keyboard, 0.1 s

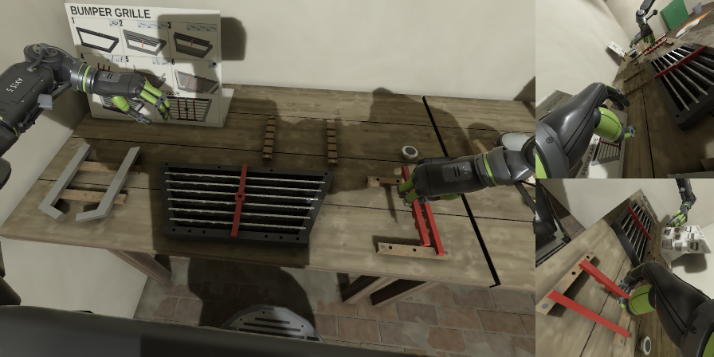R 319 473 273, 2 98 21, -100 0 9, 7, tips 15 36 124, 24 58 125, 6 58 125, -10 41 57, -22 41 51. L -281 425 484, 42 91 2, -91 42 -6, 39, tips 15 -20 124, 24 -74 125, 7 -74 125, -10 -40 66, -22 -39 59. Base. Head 6 55. Camera 543, 0 82 57, 100 0 0

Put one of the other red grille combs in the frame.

R> a15 r6 w1 x7 ring 0 1 -1
